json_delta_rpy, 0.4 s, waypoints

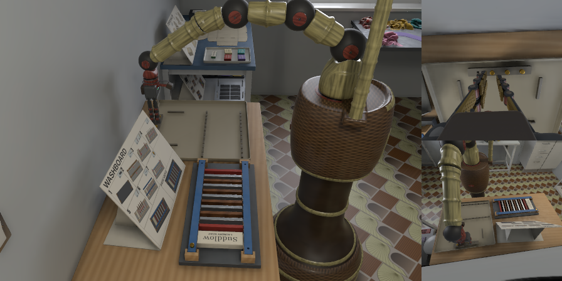R 809 122 77, -2 0 -100, 24 -97 -1, 24. Base. Camera 154 1376 950, 24 -77 -59, -96 -29 -1

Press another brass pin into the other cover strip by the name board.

{"arm": {"position": {"x": 4.0, "y": -0.5, "z": -15.8}, "rotation": {"roll": -0.1, "pitch": -0.8, "yaw": 0.0}}}
